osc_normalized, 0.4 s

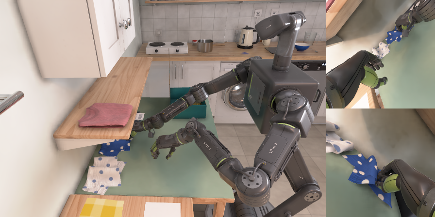R 750 -96 840, 55 -1 -83, 83 7 55, 4, tips 15 37 124, 21 56 125, 4 57 126, -13 58 121, -28 59 109. L 513 150 947, 20 0 -98, -95 26 -19, 32, tips 15 -23 124, 21 -70 125, 4 -70 125, -12 -70 121, -28 -73 109. Base. Camera 463 883 1625, 5 -86 -51, -100 -4 -3

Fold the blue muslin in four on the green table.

[-0.003, 0.001, -0.014, 0.000, 0.000, 0.000, 0.89, 0.000, 0.000, 0.000, 0.000, 0.000, 0.000, 0.000, 0.000, 0.000, 0.000, 0.000, 0.000, 0.000, 0.000, 0.000, 0.000, 0.000, 0.000, 0.000, 0.000, 0.000, 0.33, 0.000, 0.000, 0.000, 0.000, 0.000, 0.000, 0.000, 0.000, 0.000, 0.000, 0.000, 0.000, 0.000, 0.000, 0.000, 0.000, 0.000, 0.000]
